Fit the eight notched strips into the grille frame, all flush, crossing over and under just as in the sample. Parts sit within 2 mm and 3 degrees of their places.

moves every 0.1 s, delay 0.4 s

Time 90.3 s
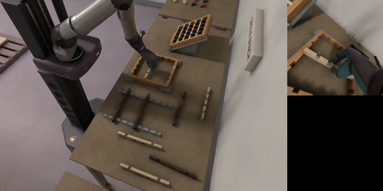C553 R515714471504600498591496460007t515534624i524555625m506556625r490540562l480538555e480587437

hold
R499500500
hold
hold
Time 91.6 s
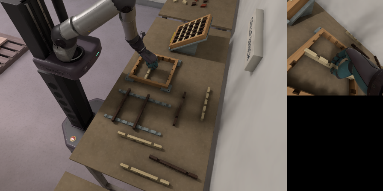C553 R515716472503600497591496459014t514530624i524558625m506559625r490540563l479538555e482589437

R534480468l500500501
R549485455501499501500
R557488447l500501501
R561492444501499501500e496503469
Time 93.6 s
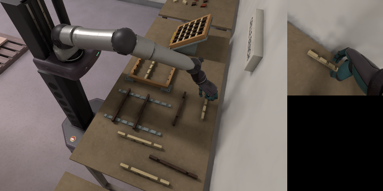C553 R589708403499600500593501464032t515523624i523570625m506570625r490540566l479539559e484617402

R499501500t500504500i500495500m500495500
R499508500500500499500
R498516500500501499500i500495500
R498521500t500503500i500495500m500495500
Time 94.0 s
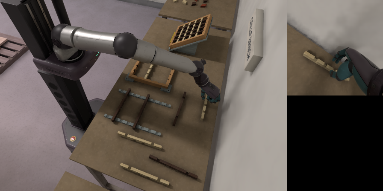C553 R590709402500600500593500464032t515523624i523570625m506570625r490540566l479539559e484618402

R498519500t500503500i500495500
R499511500t500503500i500495500m500495500
R499506500t500503500i500495500m500495500
Rt500503500i500495500m500495500
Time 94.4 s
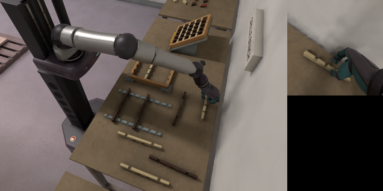C553 R590713402500600500593500464023t515527624i523565625m506566625r490540566l479539559e485620403

Rt500504500i500495500m500495500
Rt500504500i500494500m500495500
Rt500499500i500494500m500495500
Rt501504499i500498499m500499499
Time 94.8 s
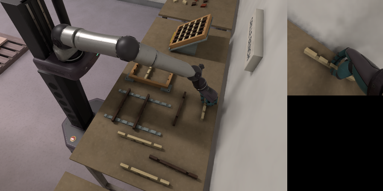C553 R590717402500600500593500463014t515530624i524559626m506559625r490540566l479539559e485623403

Rt501512496i499496497m500497497r500500498l500501499
Rt502520494i498495497m499495497r500500497l500500497
Ri498493497m499493497l501500497
Ri498492497r500500497l501500497
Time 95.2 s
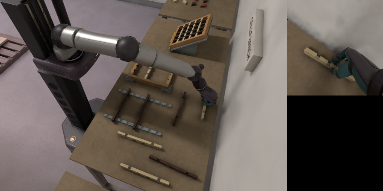C553 R590717402500600500593500463010t515530625i524554626m506555626r490540566l479539559e485623403

Rt502515495i498490496m500492496l501499498
Rl501499498
hold
Rt502516495i498491497
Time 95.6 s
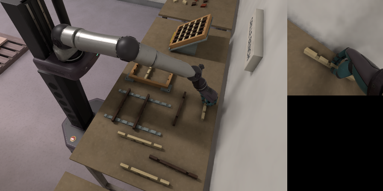C553 R590717402500600500593500463007t515534624i524556626m506556625r491540563l479539556e485623403

hold
hold
hold
hold
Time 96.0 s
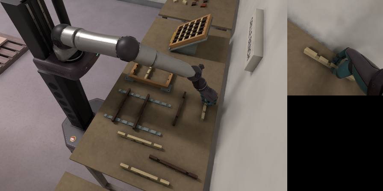C553 R590717402500600500593500463007t515534624i524555625m507556625r491540562l480538554e485623403

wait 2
R499487500
R497474501
R489463509
R478462520501500499500
R464469535
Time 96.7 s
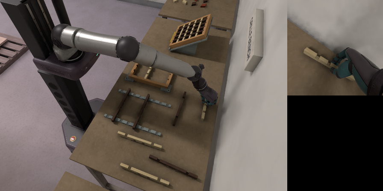C553 R590717402500600500593500463007t515533624i524555626m507556625r491540562l480538554e485622403

R452479545501500499500e485440520
R444488553502500499500
R441493556
R440496557502500499500
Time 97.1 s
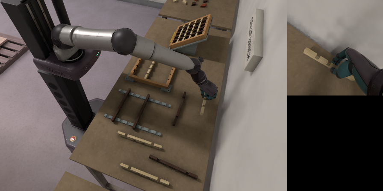C553 R585704408502600500593499463007t515533624i524555626m507556625r491540562l480538554e481608403

R440497557
R440499556502500499500
R440500556e490480518
R441502556502500499500e493487515
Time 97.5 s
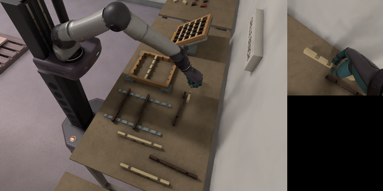C553 R566701427503600502593498463007t515533624i524555626m507556625r491540562l480538554e476589414

R442503556
R447505552502500499500
R453506545
R463508535
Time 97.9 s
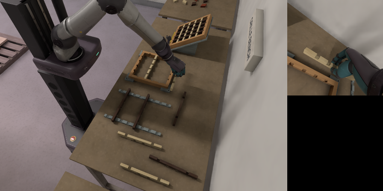C553 R546701447505600504593497463007t515533624i524555626m507556625r491540562l480538554e472580422

R472509526501499500500
R483507515
R491504506
hold
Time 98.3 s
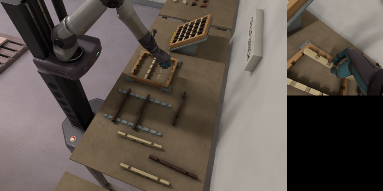C553 R530703464506600505593496463007t515533624i524555626m507556625r491540562l480538554e473579428

hold
hold
R499502499500502499500
R499505499
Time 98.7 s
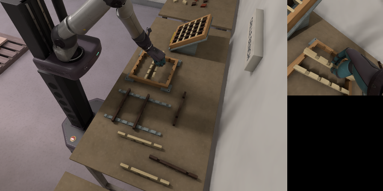C553 R526705468506600506593497463007t515533624i524555626m507556625r491540562l480538554e474580430

R499508499500502499500
R499509499
R499512499
R499513499
R498510498
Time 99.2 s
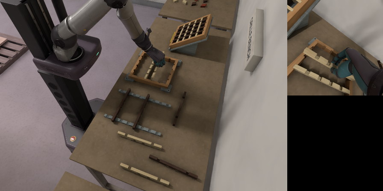C553 R526707467507600506592496462007t515533624i524555626m507556625r491540562l480538554e476582430

R498505496
R498502497498500500500e502503499
R498502498496500501500
R499504499495501502500
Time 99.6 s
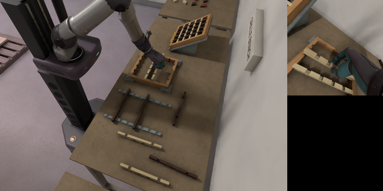C553 R526711467507600506592496462007t515533624i524555626m507556625r491540562l480538554e478585430

R499505500494501502500
R499507500
R499507501497500501500
R499507500
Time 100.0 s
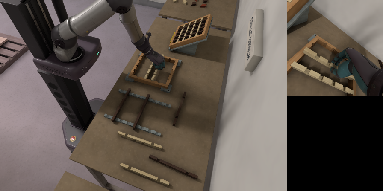C553 R525712467506600502592496462007t515533624i524555626m507556625r491540562l480538554e479586431

R499505500
R499503500
hold
hold
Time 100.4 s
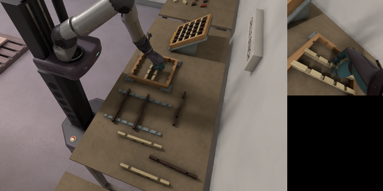C553 R526715467504600498592495461007t515533624i524555626m507556625r491540562l480538554e481589434

Rt501508498i499496499m500496499l499500500
R499499499t501500500i500499500m500499500l500500499
R499498499t500498500i500502500m500502500l501500500
Rt500496500i500504500m500504500l501500500
R499496500t500490500i500515500m500513500r500500501l500500501
R499492500t500489500i500514500m500513500r500500502l499500503
R499486499t500495500i500510499
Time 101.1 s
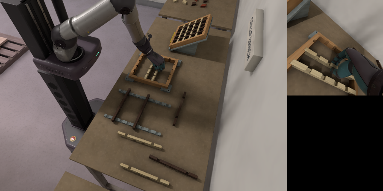C553 R526716467504600498592496461010t515532624i524556626m507557626r491540562l480538554e481589434

R500482495i500503499m499503500r500500502l500500502
R506479481r500500502l500500501
R513480464l500501501
R521483445501500501500r499500502
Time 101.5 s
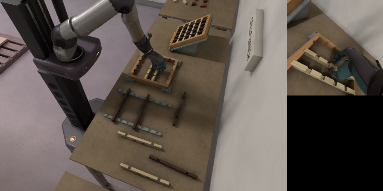C553 R526714467504600498592496461033t515522624i524570626m507570625r491540563l479538556e480587434

R524487434l500501501
R526491428501500501500l500500501e485493463
R527494427500500501500l500500501e488498465
R527497427500500501500
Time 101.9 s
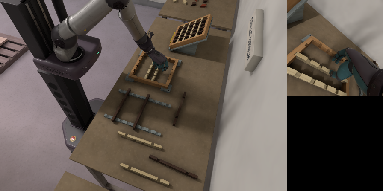C553 R529707457504600498592496461032t515523624i524570625m506570625r490540565l479538558e475581428

R527499426501500501500
R527501427501500501500
R526502428
R524503435
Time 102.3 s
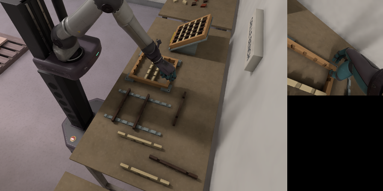C553 R539705432502600499592498461032t515523624i524571625m506570625r490540566l478539559e470580416

R521505443500500500500e508514493
R516507455e510515496
R512509467e510514498
R507506481500500500500e507510498
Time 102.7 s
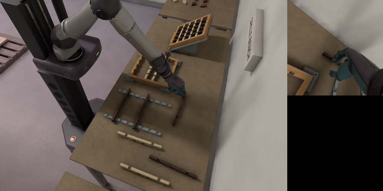C553 R548706408500600500592500461032t515523624i524571625m506570625r490540566l478539559e469582410

R503503491
hold
hold
hold
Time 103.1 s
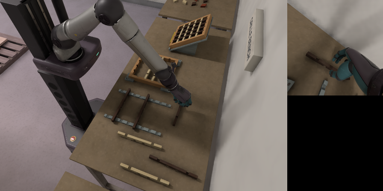C553 R552709395500600500592500462032t515523624i524571625m506570625r490540566l478539559e472587409

R498508501500501500500t500505500i500496500m500495500
R498517501
R498522500t500505500i500496500m500495500
R499519499t500504500i500496500m500495500
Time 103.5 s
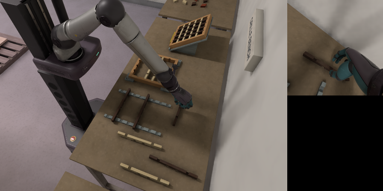C553 R553709394500600500592500462032t515523624i524571625m506570625r490540566l478539559e473587409

R499511500t500504500i500496500m500495500
R499505500t500504500i500496500m500495500
Rt500504500i500496500m500495500
Rt500504500i500496500m500495500
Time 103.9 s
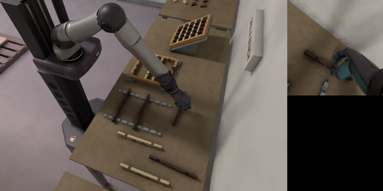C553 R553715394500600500592500461021t515529624i524566625m506564626r490540566l478539559e474592405

Rt500504500i500496500m500494500
Rt500499500i500496500m500499499
Ri500496500m500500499
Ri500495500
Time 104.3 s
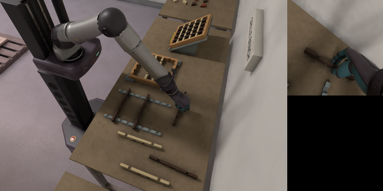C553 R553717394500600500592500461012t515533625i524561625m506558626r490540566l478539559e474593403

Ri500495500
Rt500507498i499499499m500498499
Rt501514496i499497498m500495498r500500497l501501499
Rt501517495i498496497m500494497l501500497
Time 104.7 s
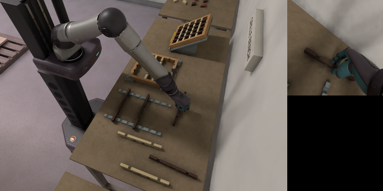C553 R553717394500600500592500461011t515531625i524556626m506557625r490540566l478539559e474593403

Rt502514496i499494498
hold
Rt501512496m499493497l501499498
hold
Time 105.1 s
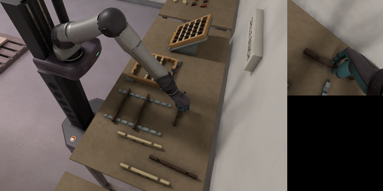C553 R553717394500600500592500461008t515534624i524556625m506557625r490540564l479539558e474593403

hold
hold
hold
hold
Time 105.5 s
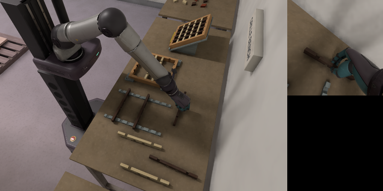C553 R553717394500600500592500461008t515534624i524556625m506556625r490540563l479538555e474593403

hold
R499488500
R498476502500499500500
R495465511500494499500
R489464524500487499500
R481471542501477499500
R475480557501468499500
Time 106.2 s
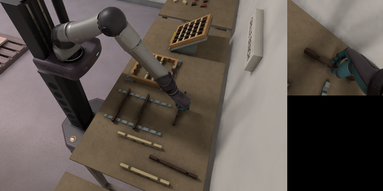C553 R553714394500600500592500461008t515534624i524556625m506556625r490540563l479538555e473591406

R472488567502461499500
R471492570502459499500
R471495572503458500500
R470497572503459500500
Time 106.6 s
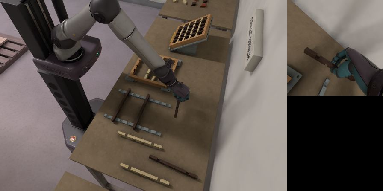C553 R548703406501600501599499483008t515534624i524556625m506556625r490540563l479538555e466582405

R471498573503458500500e505501506
R470500572503458500500e511502513
R471501573503458500500e516503520
R471503571502460501500e520505523
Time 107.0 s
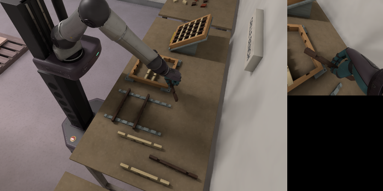C553 R539701431501600503595498531008t515534624i524556625m506556625r490540563l479538555e461581400

R474505564502463501500e521507524
R477506555502468501500
R482508543502475501500
R486508533501481501500
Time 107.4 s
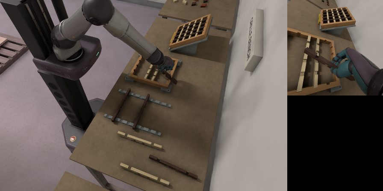C553 R529702456498600506569497573008t515534624i524556625m506556625r490540563l479538555e465582405

R491506519501489501500
hold
R498500501
hold
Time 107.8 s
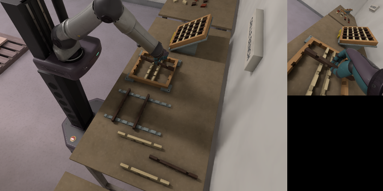C553 R523704473495600506541497591008t515534624i524556625m506556625r490540563l479538555e472585412

hold
R499502500501500499500
R500504500502500499500
R500507499
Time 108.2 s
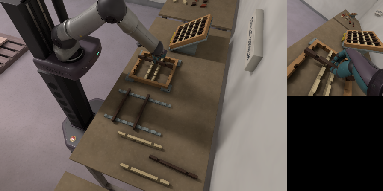C553 R522705475494600506537496593008t515534624i524556625m506556625r490540563l479538555e473586413

R500508499
R499511500
R498513500
R500510499
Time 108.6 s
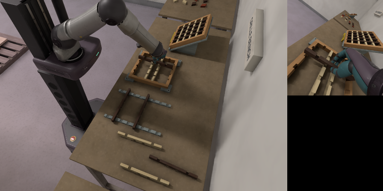C553 R522707475495600508537495593008t515534624i524556625m506556625r490540563l479538555e474588411

R502505498
R502502498499500498500
R500502499499499496500
R499504499498500495500
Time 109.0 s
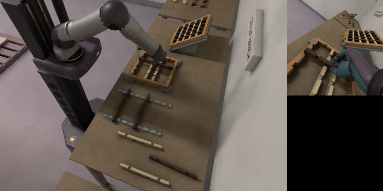C553 R522711475495600508537495593008t515534624i524556625m506556625r490540563l479538555e476591410

R498505499498500494500
R498507500
R497507500499500497500
R497507500
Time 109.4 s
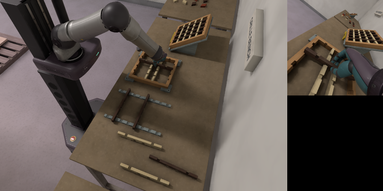C553 R523712475498600507537494593008t516534624i524556625m506556625r490540563l479538555e476593409

R498505500
hold
hold
hold
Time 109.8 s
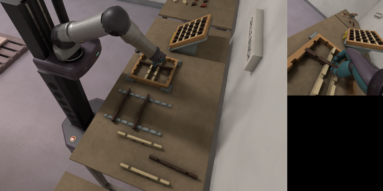C553 R522715475502600505536495593008t515534624i524556625m506556625r490540563l479538555e477595407

Rt500506498i499497499m500497498
R499499500t501500500i500499500m500499500
R499498500t500498500i500502500m500502500
Rt500496500i500504500m500504500
R498495499t500490500i500513500m500512500r500500501l500500501
R498492499t500490500i500513500m500512500r500500502
R499486497500501500500t500494500i500509500l500500502
R500481492500504500500t500499500
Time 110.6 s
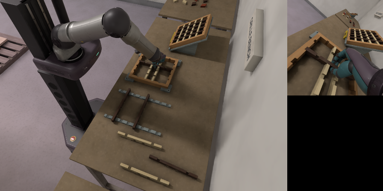C553 R522715475502600505536495593011t515532624i524558626m506558625r490540563l479538555e477596407

R502480473500515500500r500500501
R503483452500528500500l500500501
R504488432500539501500
R505491421500545501500l501501501
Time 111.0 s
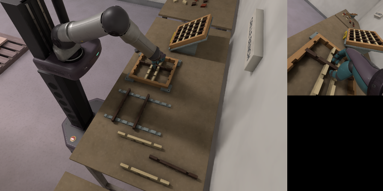C553 R522712475502600505537495593033t515523624i524570626m506570625r490540565l479538557e475592407

R505493417499547501500l501501501e455505448
R505495416499548500500e456509451
R505496416499548501500l500500501e460511459
R506497416499548500500l500500501e465510467
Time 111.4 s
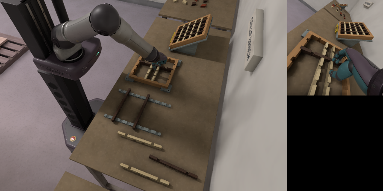C553 R524707458503600504565495576032t515523624i524570626m506570625r490540566l478538558e463589393

R507497416500549501500e472508477
R507498416499548501500e481506485
R507498416499549501500e488504491
R507499417499548501500e496504495
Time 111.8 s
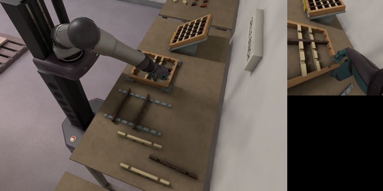C553 R525705429503600502596496528032t515523624i524570626m506570625r490540566l479538559e448592378

R507499416500549500500e501505498
R507499416500548500500e507507499
R507500416500549500500e511511499
R508500416500548501500e516517499
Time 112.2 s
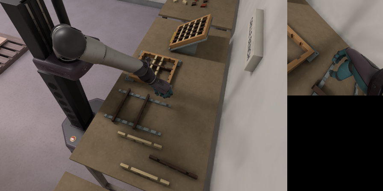C553 R527705400502600500595498470032t515523624i524570626m506570625r490540566l479539559e442593374

R508501417500549501500e520524498
R508501416500548501500
R508502416500548500500
R509503418500548500500
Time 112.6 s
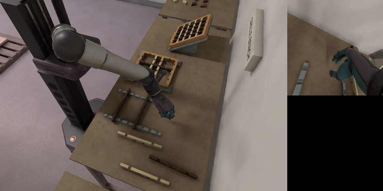C553 R529705371502600499564498423032t515523624i524570626m506570625r490540566l479539559e444597373

R508504425499544500500
R507505434499539500500
R505506447499531500500
R504507459499524500500
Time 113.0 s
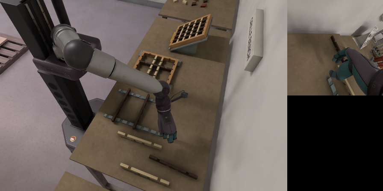C553 R531706341500600500511500401032t515523624i524570626m506570625r490540566l479539559e452608372

R502505475499515500500
hold
hold
hold
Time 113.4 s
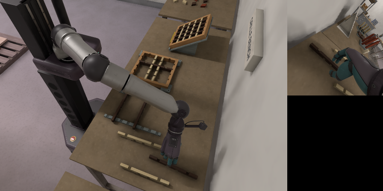C553 R533708319500600500466500406032t515523624i524570626m506570625r490540566l479539559e464625375

hold
hold
R499500501
R499504501t500505500i500494500m500496500
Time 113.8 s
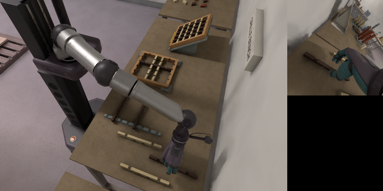C553 R534709314500600500457500410032t515523624i524570626m506570625r490540566l479539559e466630377

R499512501
R500519501501500500500i500494500m500496500
R500520501t500504500i500494500m500496500
R499516502t500504500i500494500m500496500
R499509501i500494500m500496500
